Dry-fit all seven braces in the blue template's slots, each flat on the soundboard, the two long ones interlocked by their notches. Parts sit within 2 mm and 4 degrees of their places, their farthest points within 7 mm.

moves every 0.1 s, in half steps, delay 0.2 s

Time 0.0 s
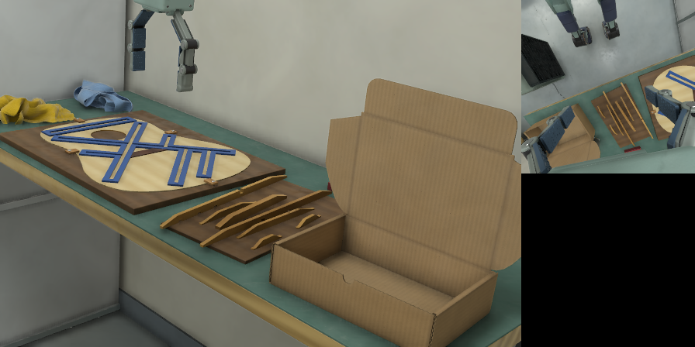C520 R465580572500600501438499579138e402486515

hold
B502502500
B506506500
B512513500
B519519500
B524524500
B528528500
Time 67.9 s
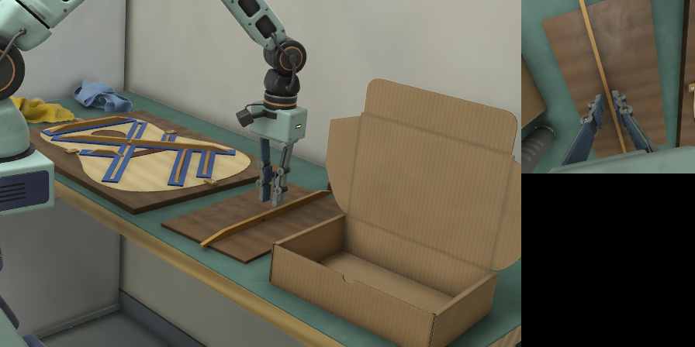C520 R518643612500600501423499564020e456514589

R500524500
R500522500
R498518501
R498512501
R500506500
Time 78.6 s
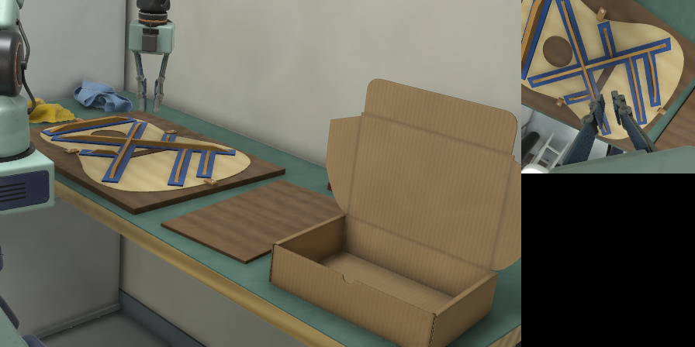C520 R449621683500600501600500499018e395512624

R511500491
R503500497
hold
hold
hold
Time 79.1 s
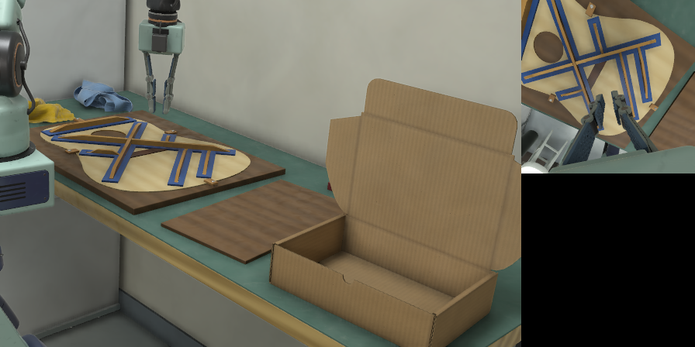C520 R453620680500600501600500499018e398511623

hold
hold
hold
hold
hold
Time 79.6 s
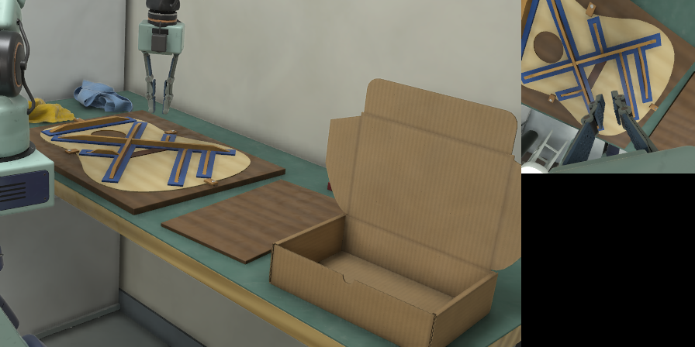C520 R453620680500600501600500499018e398511623

hold
hold
hold
hold
hold
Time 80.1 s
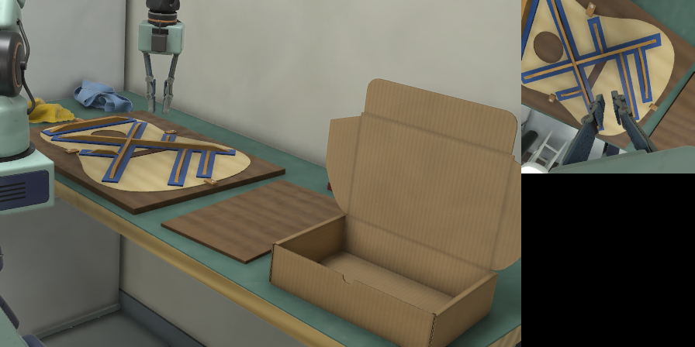C520 R453620680500600501600500499018e398511623

done
